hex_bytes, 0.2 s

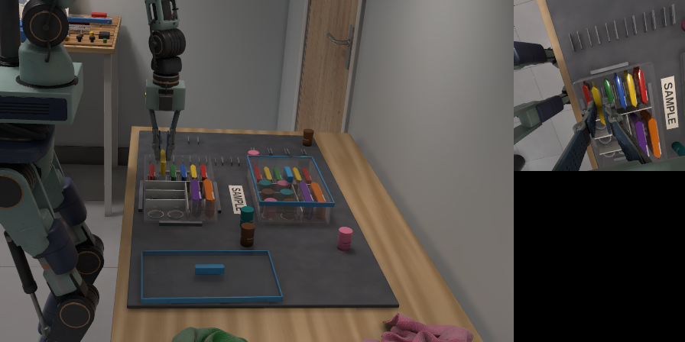R -180 720 1701, -1 100 -1, 99 1 14, 13. Base. Camera 822, 3 41 91, 100 -8 0

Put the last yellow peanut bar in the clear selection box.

7FF7FC8F9803807800EC3800800800
